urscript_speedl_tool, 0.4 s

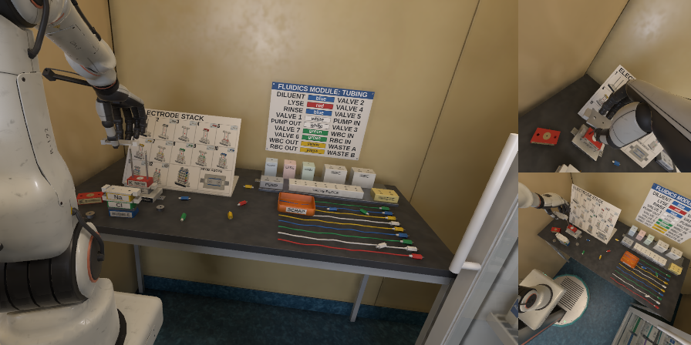R -424 286 851, -2 100 7, -6 -7 100, 35, tips 21 44 178, 31 100 181, 5 100 181, -18 115 173, -39 118 155. Base. Camera 500, 3 39 92, 100 -9 0

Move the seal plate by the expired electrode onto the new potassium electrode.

speedl(in_tool([-0.089, 0.033, 0.032, -0.02, -0.03, 0.29]), a=5)
rq_move(217)
set_thumb([0.000, 0.000, 0.000])
set_index([0.000, 0.000, 0.000])
set_middle([0.000, 0.000, 0.000])
set_ring([0.000, 0.000, 0.000])
set_little([0.000, 0.000, 0.000])
set_base([0.000, 0.000, 0.000])
